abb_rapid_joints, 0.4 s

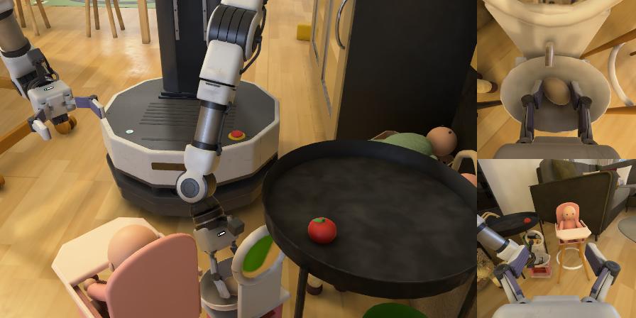R joints 93 5 110 131 -97 -9, 542 -123 482, 72 69 -7, 69 -72 -7, 96. L joints 60 -14 35 85 36 -43, 629 181 170, 48 41 -78, 64 -77 0, 47. Torso joints 305. Camera 1242 222 875, -84 -5 -55, -6 100 1
T_ROB_R: MoveAbsJ [93.3,4.9,110.3,130.6,-97.0,-9.3], vmax, fine, tool0;
T_ROB_R: g_MoveTo 96.0;
T_ROB_L: MoveAbsJ [60.0,-13.8,35.2,85.5,36.0,-43.3], vmax, fine, tool0;
T_ROB_L: g_MoveTo 47.0;
Set_torso [305.2];

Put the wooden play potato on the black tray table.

T_ROB_L: MoveAbsJ [63.8,-14.7,42.2,82.5,36.4,-38.0], vmax, fine, tool0;
T_ROB_L: g_MoveTo 37.3;
